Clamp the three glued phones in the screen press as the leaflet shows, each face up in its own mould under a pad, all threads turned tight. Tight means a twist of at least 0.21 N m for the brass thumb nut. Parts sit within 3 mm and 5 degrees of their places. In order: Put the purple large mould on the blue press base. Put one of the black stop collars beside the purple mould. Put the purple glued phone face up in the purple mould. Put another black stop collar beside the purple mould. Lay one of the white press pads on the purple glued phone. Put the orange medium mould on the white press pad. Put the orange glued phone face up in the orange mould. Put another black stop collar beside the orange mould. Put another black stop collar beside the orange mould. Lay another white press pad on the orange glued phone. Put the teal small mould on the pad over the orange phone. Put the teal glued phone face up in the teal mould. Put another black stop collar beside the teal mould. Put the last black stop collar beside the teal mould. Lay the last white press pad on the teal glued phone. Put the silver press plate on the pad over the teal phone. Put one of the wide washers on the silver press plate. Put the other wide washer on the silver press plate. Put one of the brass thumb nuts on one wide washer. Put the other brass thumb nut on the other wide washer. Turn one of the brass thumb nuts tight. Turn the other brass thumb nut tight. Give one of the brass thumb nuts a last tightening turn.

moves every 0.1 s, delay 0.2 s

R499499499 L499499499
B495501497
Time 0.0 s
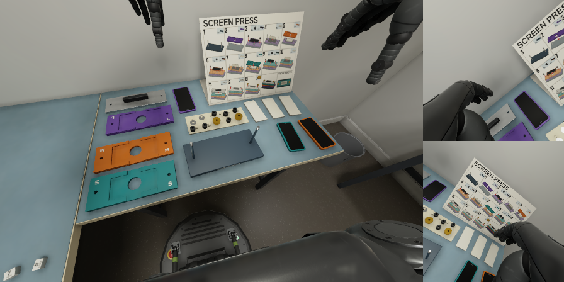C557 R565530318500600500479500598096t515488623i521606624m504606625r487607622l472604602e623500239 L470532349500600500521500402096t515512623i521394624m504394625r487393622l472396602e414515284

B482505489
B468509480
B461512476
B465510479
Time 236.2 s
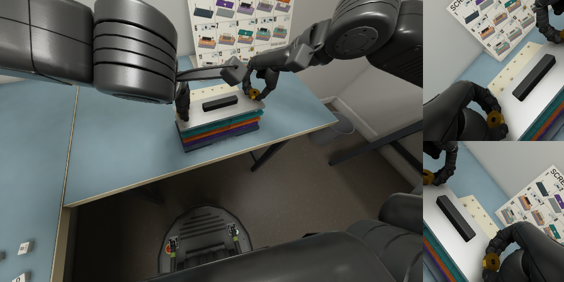C561 R533566329500600500435499576023t513527624i524563625m506566626r490542556l478541551e622531283 L485567310500600500507500400020t522470624i524435625m507435625r490458556l478458551e410502272

R500498500500505499500 Lt492488497i499506499m500506498
R500499500499523499500t505519495 L497498499t497497499i500502499m500502499
R500498500500540500500 L497497499t500501500i500499500m500499500
R500498500500537500500 Lt499502500i500499500m500498500
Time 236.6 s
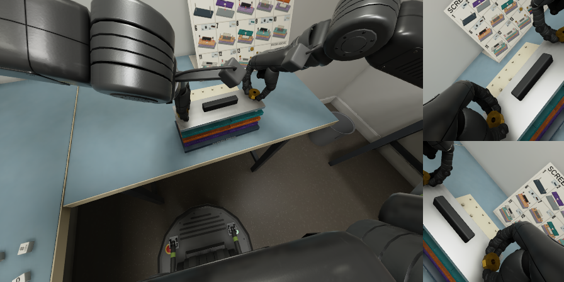C561 R533566329500600500438500578023t513527624i524563625m506566626r490543556l478541551e621531283 L485567310500600500506500400020t522470624i524435625m506435625r489458556l478458551e409502272

L498497499t498502500i500498500m500498500
R501498499500506500500t508520495 L499494499t498502500i500498500m500497500
L500488499t496506500i500494500m500494500r500501502l500501501
L498479496t493509500i500492500m500493500r500500504l501502503e497489490
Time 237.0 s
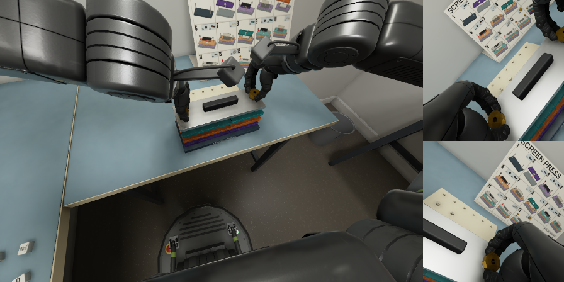C561 R533566329500600500472500596022t511527624i525562625m506566626r490543556l478541551e617528288 L485566310500600500505500400025t524473624i524433625m506433626r489458556l478458551e409502272

Rt510520494 L494472492t492509500i499494500r500501503l501502506
L487466485t495504500r500501506l500501504
L481464478
L476463472r500501505l500500502
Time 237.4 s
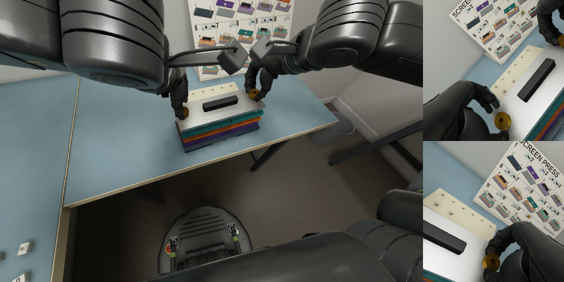C561 R533566329500600500473500596022t512527624i525562625m506566626r490543556l478541551e617528288 L484560309500600500505500400041t517482624i524425625m506426626r490459560l479460554e408499268

Ri497491497m500487494 L477466472t500499500r500500502
L481472477r500500502
L487480484l501500501
Rt510519494 L493489491l501500501
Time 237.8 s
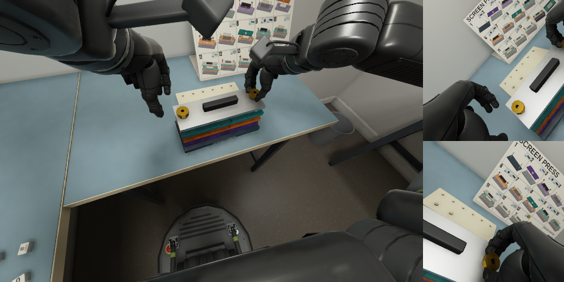C561 R533566329500600500473500596022t513527624i525563625m506566626r490543556l478541551e617528288 L476547301500600501505501400042t515482624i523425625m506425626r490460565l478460557e400495258

hold
Ll500500501
Ll500501501
hold
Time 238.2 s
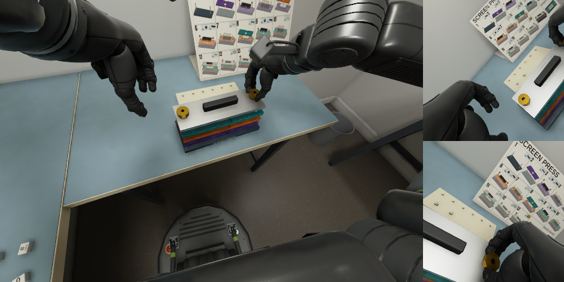C561 R533566329500600500473500596022t513527624i525563625m506566626r490543556l478541551e617528288 L473542296500600500505500400042t515482624i523425625m506425626r490460566l479460558e396495254

hold
Rt510520494i497490497
L501499499
hold
hold
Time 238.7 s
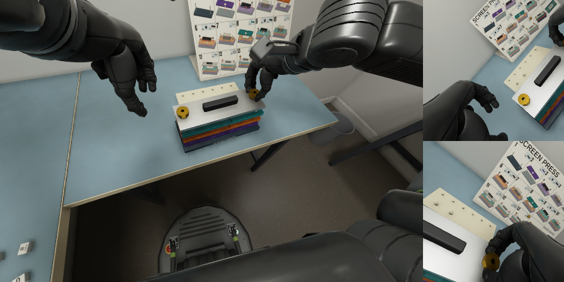C561 R533566329500600500473500596022t514527624i525563625m506566626r490543556l478541551e617528288 L473542297500600500505500400042t515482624i523425625m506425626r490460566l478461559e396495254

L500498498
R500498499
hold
R500498499500511500500t511520494e493492505
R500499499500532500500 Le500498498
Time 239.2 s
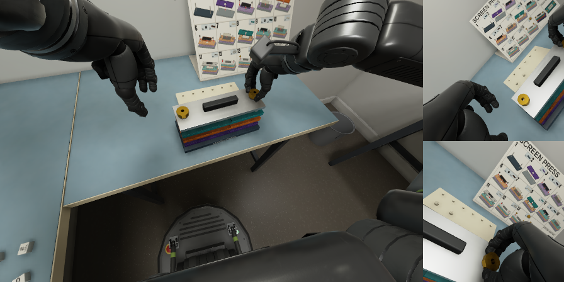C561 R533566329500600500472500596022t514527624i525563625m506566626r490543556l478541551e617528288 L473542296500600500505500400042t515482624i523425625m506425626r490460566l478461559e397494254

R500498499500542500500
R499498499500531499500 L499499499
R500498499
R500498498500503500500
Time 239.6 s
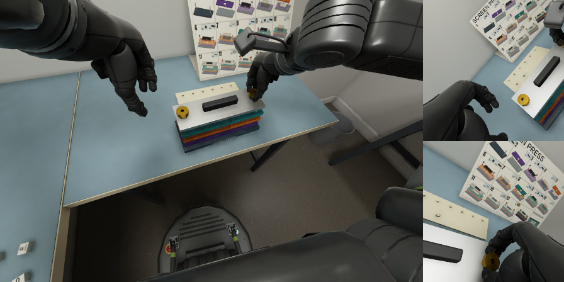C561 R533566329500600500502500600023t515527624i525563625m506566626r490543556l478541551e611523292 L473541296500600500505500400042t515482624i523425625m506425626r490460566l478461559e397494253

hold
hold
R500498499500498500500t509516495i498491497m500490496
R500498499500492500500t504506499i499497499m500496499
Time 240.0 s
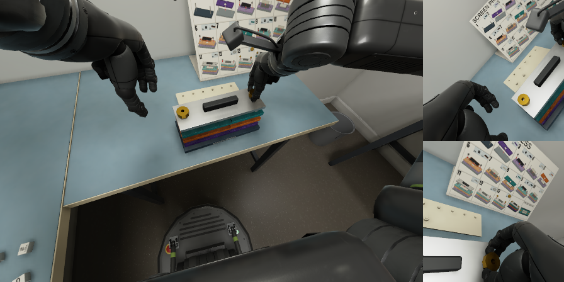C561 R533566329500600500513500599023t514527624i525563625m506566626r490543556l478541551e609521294 L473542296500600500505500400042t515482624i523425625m506425626r490460566l478461559e397494253

R500498498500475500500t500499500i500501500m500501500
R500499498500458500500t500499500i500502500m500501500
R500499498500447500500t500498500i500502500m500502500e532523471
R501499499500444500500t499498500i500502500m500502500
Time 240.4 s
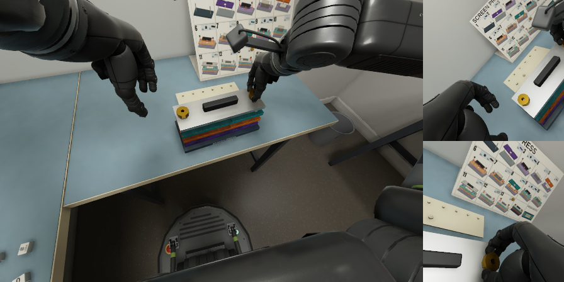C561 R533566329500600500500500600024t515526624i525564625m506567626r490543556l478541551e611523292 L473542296500600500505500400042t515482624i523425625m506425626r490460566l478461559e397494253

R500499499501444500500t500495500i500506500m500505500r500499501l500500501
R499499500501445500500t500497500i499506500m500503499r500498504l500500503
R499499499500445500500l500499503e502507500
R499498499500444500500r500498506l501498505
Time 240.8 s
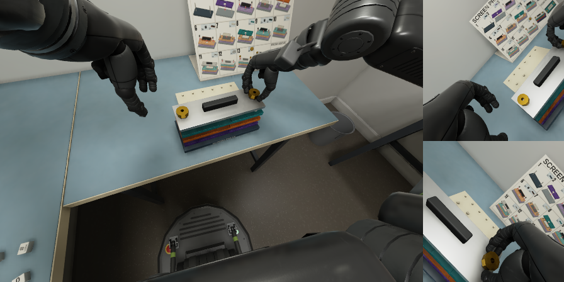C561 R533566329501600500430501571033t515522624i525569625m506571626r490543556l478541551e622532283 L473542296500600500505500400042t515482624i523425625m506425626r490460566l478461559e396494253

R499499499500443501500i499500500r500499504l500499503
R499499499500442501500t500501500r500499506l501499505
R499499499500441500500t500505500i500495500m500495500
R499498499500441500500i500495500e466501535
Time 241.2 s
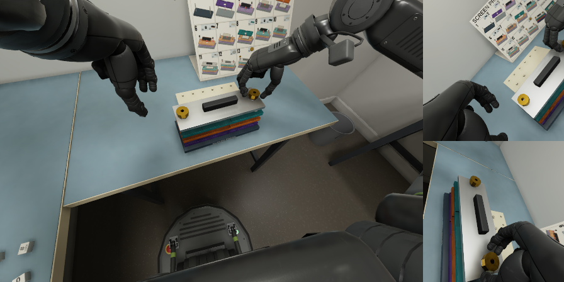C561 R533566329501600500401501517036t515521624i524572625m506572625r490540562l478540556e620534286 L473542297500600500505500400042t515482624i523425625m506425626r490460566l478461559e397494254

R499499499500453500500t500505500i500495500l500500501
R499499499500474500500t500499500i500495500m501495500
R499499498501503500500i500495500
R500498498501529500500i500497500m500495500
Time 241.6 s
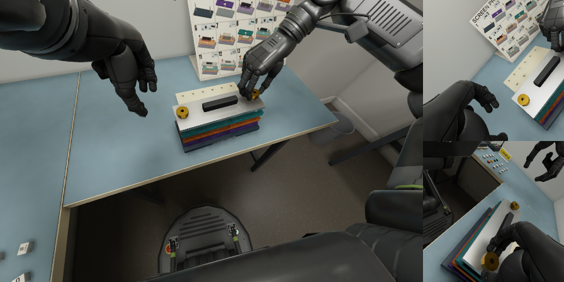C561 R533566329500600500417499444027t515525625i524567625m506567625r490540566l479539560e608535298 L473542296500600500505500400042t515482624i523425625m506425626r490460566l478461559e397494253

R501498499501545500500t500506499m500499499e528498473
R501499499500551500500t502515497i499496499m499496498r500501498l500500498
R500499500500540500500t502521494i498493497m499492496r500500497l501500497
R499499500500522501500t503520495i498491497m499489496
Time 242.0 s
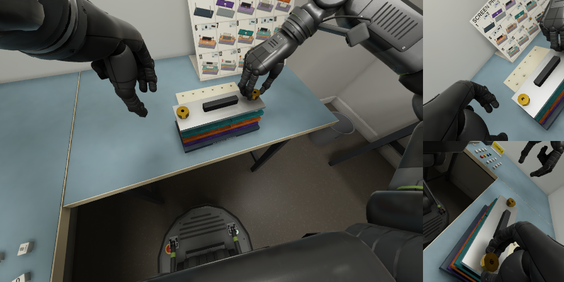C561 R533566329500600500405500468026t515523624i524564626m506565626r490540566l479539560e613535293 L473541296500600500505500400042t515482624i523425625m506425626r490460566l478461559e397494253

Rt505518495m499487495r500500497l501501497
Rt507518495i499493498r500500497
R499498501501501500500l500500498
Rt508519495r500500497l500500498
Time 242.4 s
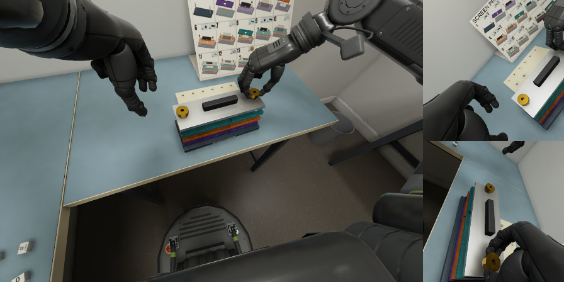C561 R533566329500600500400500503023t511527624i524563625m506567626r490540563l479539556e618535288 L473541296500600500505500400042t515482624i523425625m506425626r490460566l478461559e397494254

hold
R499498501500505500500r500500497l500501498
R499499501500523499500
R499498500501540499500e512494484
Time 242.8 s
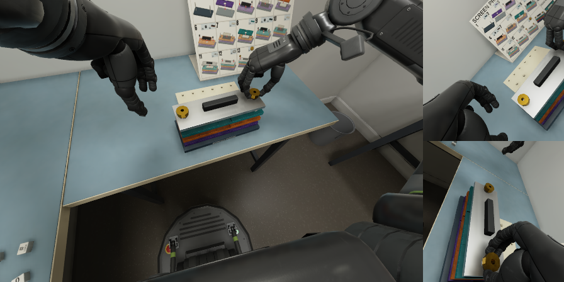C561 R533566329500600500400500504023t512527624i525562625m506566625r491540559l479540554e619535288 L473541296500600500505500400042t515482624i523425625m506425626r490460566l478461559e397494254

R499498500501536500500t509519495r499501499l500501498
R499498499501519501500t511518495i497491497m500490496
Rt513519495
Rt514519495r500501499
